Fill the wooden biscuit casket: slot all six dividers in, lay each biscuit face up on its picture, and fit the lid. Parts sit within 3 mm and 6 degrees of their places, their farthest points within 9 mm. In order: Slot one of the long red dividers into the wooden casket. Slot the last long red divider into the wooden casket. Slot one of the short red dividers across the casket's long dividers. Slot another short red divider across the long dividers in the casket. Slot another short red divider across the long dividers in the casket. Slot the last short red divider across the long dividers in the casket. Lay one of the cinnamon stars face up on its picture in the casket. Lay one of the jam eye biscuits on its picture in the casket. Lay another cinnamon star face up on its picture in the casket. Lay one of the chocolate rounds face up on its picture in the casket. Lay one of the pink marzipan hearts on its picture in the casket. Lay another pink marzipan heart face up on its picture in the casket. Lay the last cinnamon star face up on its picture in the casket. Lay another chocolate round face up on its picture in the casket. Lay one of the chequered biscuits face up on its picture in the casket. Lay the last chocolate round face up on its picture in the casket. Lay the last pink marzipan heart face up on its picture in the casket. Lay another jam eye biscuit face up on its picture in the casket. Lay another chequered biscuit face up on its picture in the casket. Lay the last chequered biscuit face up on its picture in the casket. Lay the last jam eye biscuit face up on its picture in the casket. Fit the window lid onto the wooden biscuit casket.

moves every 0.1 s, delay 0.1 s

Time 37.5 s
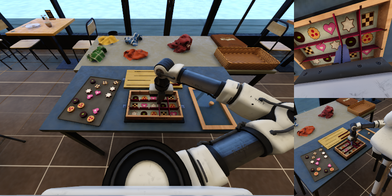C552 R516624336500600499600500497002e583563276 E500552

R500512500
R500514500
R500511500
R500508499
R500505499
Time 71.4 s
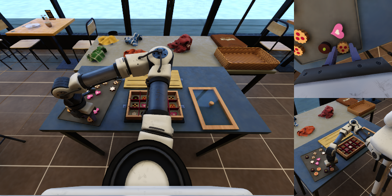C552 R424630317501600499596499473036e511558335 E500552

R500500500500500500497
hold
R500500500500500500497
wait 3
R500487500500500500497
R502474500500501500500
R514463502500503500500
R528463503500505500500e532485489
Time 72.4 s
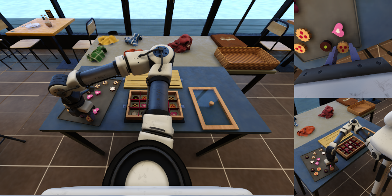C552 R424625316501600499596499472036e512555334 E500552

R543474504500507500500e547490485
R552488504500509500500e555496481
R557496505500511500500e560500476
R558499505500511499500e560504473
R558500505500510499500e558505468
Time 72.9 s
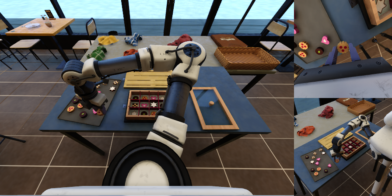C552 R448614318500600500591500458036e541551323 E500552

R558501505499510500500
R558500505499511500500
R558500506500511499500
R558500506500510499500
R558501505500510499500e543512447
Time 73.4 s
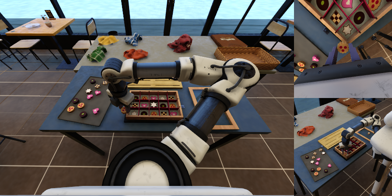C552 R475614320500600499583500444036e563554305 E500552

R558501505500510500500e538515445
R556501505500510499500e531512447
R549504505500509499500e524510453
R540507504500507499500e516509463
R524510502500504500500e509510478
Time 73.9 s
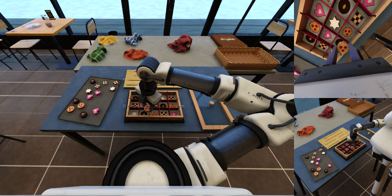C552 R503615322500600499572499430036e581560279 E500552

R511511501500502500500
hold
R500503500
R500500500
hold
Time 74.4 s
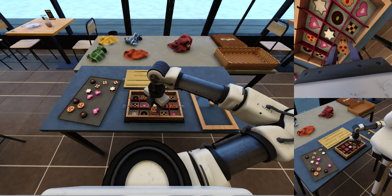C552 R509618322500600499569499428036e584564272 E500552

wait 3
R500507500
R500515501
R500518500
R500515499
R500512499
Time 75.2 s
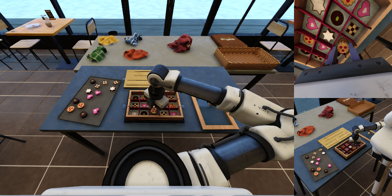C552 R509623323500600499569499428036e584565273 E500552

R500511500
R500507500
hold
R500500500
hold
hold
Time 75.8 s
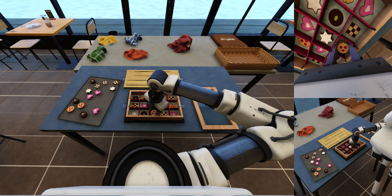C552 R509627322500600499569499428036e584567273 E500552

R500500500500501500503
hold
hold
hold
hold
hold
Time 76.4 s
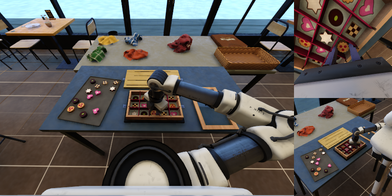C552 R509627322500600499568499427037e584567273 E500552

hold
R500500500500499500497
hold
R500493500
R500479500
R490470504500499500509
R472470511500497500500
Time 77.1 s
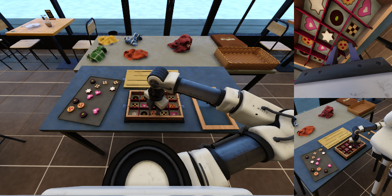C552 R508621323500600499569500428034e583564274 E500552

R456480518500495500500
R447491521500495500500
R445498522500494500500e462493561
R444501522500494500500e459497558
R444502523500494500500
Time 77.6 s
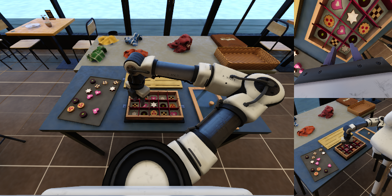C552 R486615332501600499575499434043e571558296 E500552

R444502523500494501500
R444502522500493501500
R444502522501493500500
R444502523501494500500
R444502523501494500500
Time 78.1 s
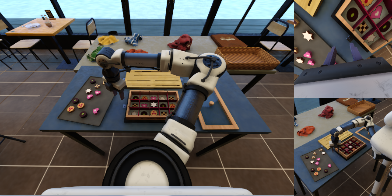C552 R458616344501600499582499443043e547556320 E500552

R445502523501494501500e447507526
R445502523501494501500
R445502523500494501500
R444502523500493500500
R445502523501493500500
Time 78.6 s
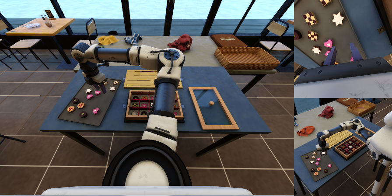C552 R430617356500600498588499452043e520559334 E500552

R446503523501494500500
R452507521501495501500
R460512517501495501500
R473516512
R487516506
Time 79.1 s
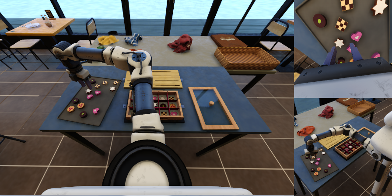C552 R405621366500600499592499461043e490563337 E500552

R497512503
hold
hold
hold
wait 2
R501507500500499500500
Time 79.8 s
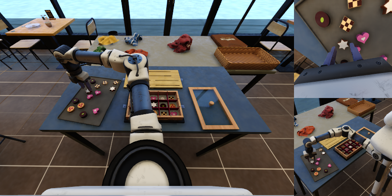C552 R404624367500600499592500461043e489565337 E500552

R501514500
R501515500
R500510500
hold
R500502500
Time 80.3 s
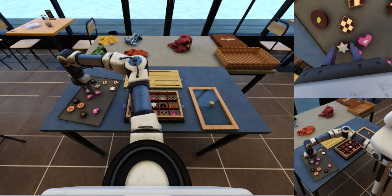C552 R404629367500600499592500462043e489567337 E500552

hold
R500500500500500500497
hold
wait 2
R500500500500500500497
hold
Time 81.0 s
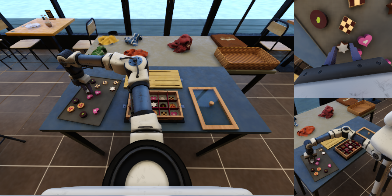C552 R404630367500600499592500462040e489568337 E500552

R500500500500500500497
hold
R500500500500500500497
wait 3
R500486500
R502472499
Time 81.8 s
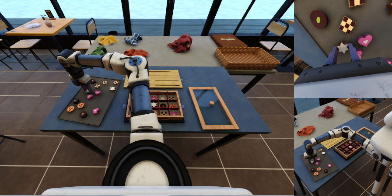C552 R404630367500600499592500462034e489568337 E500552

R513461494500502500500
R526463486500504500500
R539474479500506500500
R548488474499507499500e551492497
R552497471499508499500e556495494
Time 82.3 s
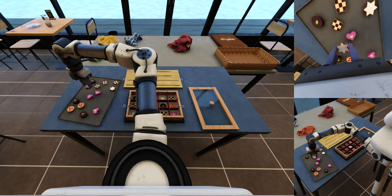C552 R416614360500600500590500456034e505558336 E500552

R553500471499508500500
R553501470499509500500
R554501471499509500500
R553501471499508500500
R553501471499508500500
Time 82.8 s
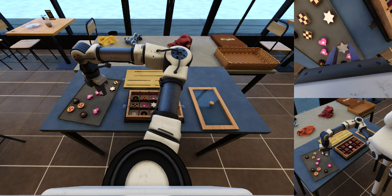C552 R439614347500600500583500445034e528556330 E500552

R553501470499508499500
R553501471499509499500e550501469
R553501471499508500500
R552502472499508500500
R546504475499507500500
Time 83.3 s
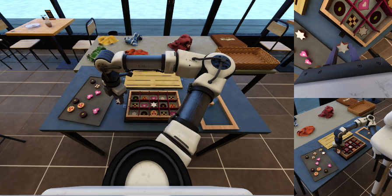C552 R466614332500600500575500434034e554555315 E500552

R537507479500506500500
R523510487500504500500
R511511494
R503508498
R501504500499500499500
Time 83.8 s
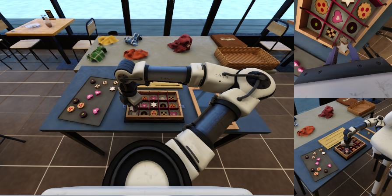C552 R481618323500600500569500427034e568557301 E500552

hold
R500500500
hold
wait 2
R500507500
R500514500
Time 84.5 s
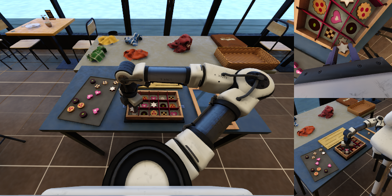C552 R482619323501600499569499427034e568557301 E500552

R500517500
R499515500e501510503
R499513500
R500511500
R500507500
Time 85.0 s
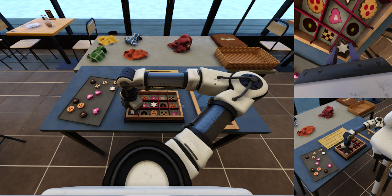C552 R481626323501600499569499427034e568560302 E500552

hold
hold
hold
R500500500500500500503
hold
hold
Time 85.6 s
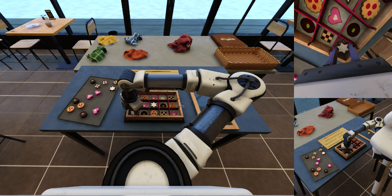C552 R481627323501600499569499427034e568561303 E500552

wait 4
R500500500500500500497
hold
hold
R500500500500500500497
hold
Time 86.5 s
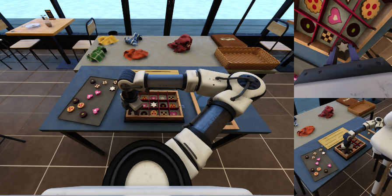C552 R481627323501600499569499427033e568561303 E500552

R500500500500500500497
hold
R500500500500500500497
hold
R500502500
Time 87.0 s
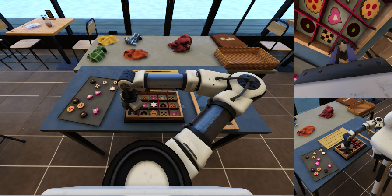C552 R481627323501600499569499427024e568561303 E500552

R501502500500504500500
R501502500500511500500
R501502500500517500500
R500502500500519500500
R500501500500515500500
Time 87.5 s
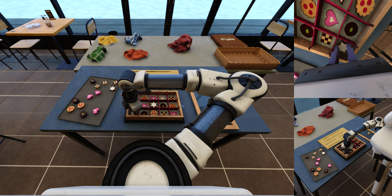C552 R482628323501600499556499417024e568561302 E500552

R500500500500508500500
R500499501
R500498501
R500498500
hold
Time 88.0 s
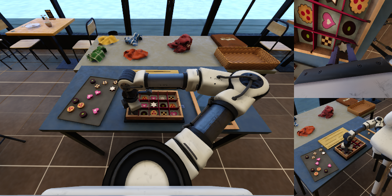C552 R482627324501600499548499412024e568559302 E500552

hold
hold
R499486500
R496472501500500500519
R479468506500497500500
R459475510500493500500e464489535
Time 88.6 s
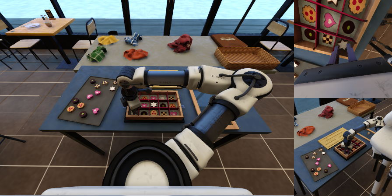C552 R480620324501600500548499412024e566555303 E500552

R445487513500490500500
R441496514500489500500
R440501514500489500500
R439502515500489500500
R440503515500490500500
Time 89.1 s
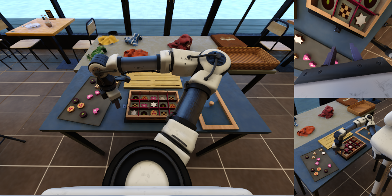C552 R456615330501600499561499421043e545553321 E500552

R440503515500490501500e441508526
R440502514500489501500
R440503514500489501500
R440503515501489500500
R440503515501490500500
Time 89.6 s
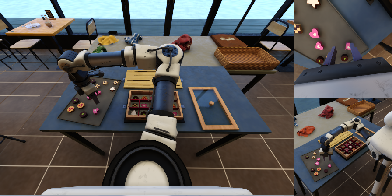C552 R426616338501600498575498434043e515555334 E500552

R440503515501490501500
R443505515501490501500
R452510513501491501500
R463515510501493500500
R478517507500496500500
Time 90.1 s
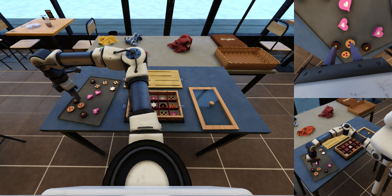C552 R395620345501600499586499449043e482560335 E500552

R491515504
R499510502
hold
hold
hold
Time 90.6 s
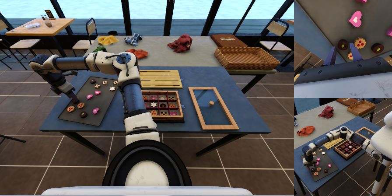C552 R391625347501600499587498451043e480563335 E500552

hold
R500505500500501501500
R499511500500502500500
R500512500500502500500
R500508500
R501504500
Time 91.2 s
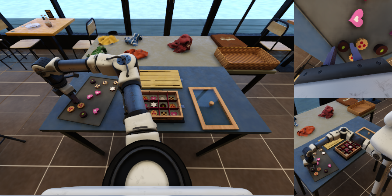C552 R391628347501600499586499449043e480564335 E500552

hold
hold
R499500500500500500497
R500500500500500500497
R500500500
R500500500500500500497
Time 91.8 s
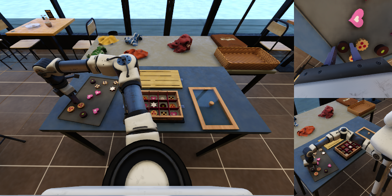C552 R391629347501600499586499449040e480565336 E500552

R500500500500500500497
R500500500500500500497
R500500500500500500497
R500500500500500500497
hold
R500500500500500500497
R500500500500500500497
R500500500500500500497
R500500500500500500497
R500500500500500500497
R500500500500500500497
R500500500500500500497
R500493500500500500497
R500481500500500500497
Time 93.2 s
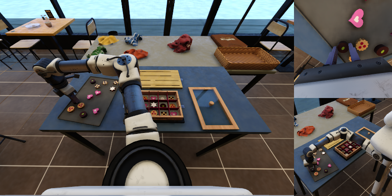C552 R391629347501600499586499449035e480565336 E500552

R507469499500501500497
R520463496500502500497e521484501
R536469492500503500497e538483502
R548482490500504500497e548486502
R554493488500504500497e554492501
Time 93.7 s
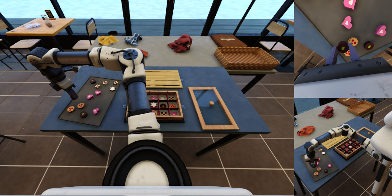C552 R398615345500600500585499447035e488558336 E500552

R555498488499504500497e556495498
R556500488499504500500e556497495
R557500488499504499497
R557500488499504499500
R556500488499504499500
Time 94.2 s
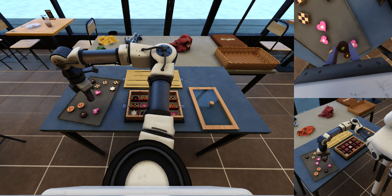C552 R426613339500600500581500441035e515555334 E500552

R556500488500504500500
R556500488500504500500
R557500488499504500500e555503472
R556500488499504500500e552506469
R556500488499505500500e552506464
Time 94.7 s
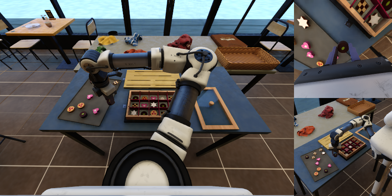C552 R454613332500600500576500435035e543554322 E500552

R556500488500505499500e550505460
R556499488500504499500
R556500488500504499500
R551502490500504500500
R543506491500503500500
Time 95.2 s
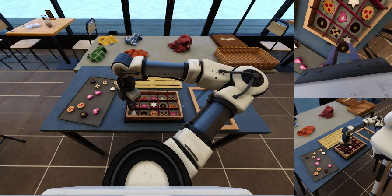C552 R482613326500600500571499430035e568557301 E500552

R530509494
R516511496499501499500
R506509499e502508498
R501505500e501505501
R500502500500500500497
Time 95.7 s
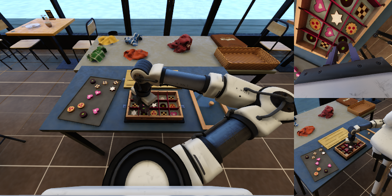C552 R495617323501600499569499427035e578561287 E500552

R499500500
R499500500501500500497
R500500500501500500497
R500500500500500500500
hold
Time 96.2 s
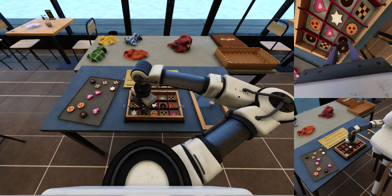C552 R495618323501600500569499427035e578562287 E500552

hold
R500500500500500500497
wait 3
R500507500500500500497
R500515500500500500497
R500518500
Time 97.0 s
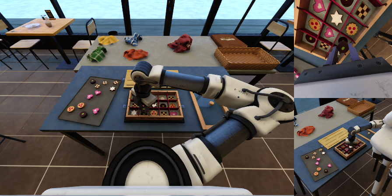C552 R495620323501600499569499427035e578562288 E500552

R500515500
R500512500500500500497
R500510500
R500506500500500500497
hold
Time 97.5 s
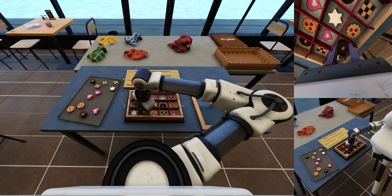C552 R495627323501600499569499427035e578566288 E500552

R500500500
hold
hold
R500500500500500500510
R500500500500500500503
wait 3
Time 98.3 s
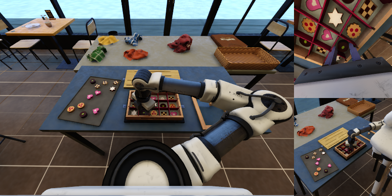C552 R495627323501600499569499427039e578566288 E500552

hold
hold
hold
R500500500500500500497
hold
R500494500
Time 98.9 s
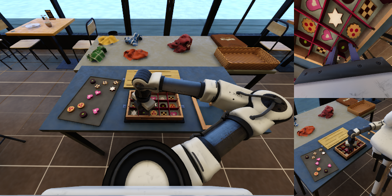C552 R495627323501600499569499428034e578566288 E500552

R500482500
R491474501500498500500
R474473502500494500500
R457480503500491500506
R449490503500489500500e461491550
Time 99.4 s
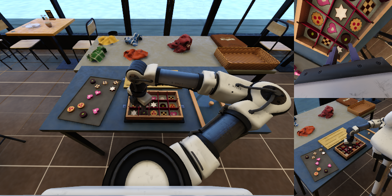C552 R489617323501600499573499431034e575561292 E500552

R446499503500488500500
R445502504500488500500
R444503504500488501500
R444503503500488501500
R445503503500488501500
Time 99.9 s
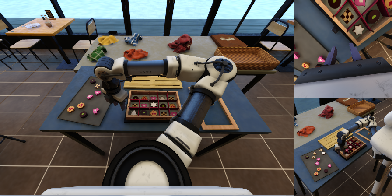C552 R462616326501600499585499448040e553557316 E500552

R445502504500488500500e446503531
R446503504500488500500
R448505503500489500500
R455509503501490501500
R465514502501492501500
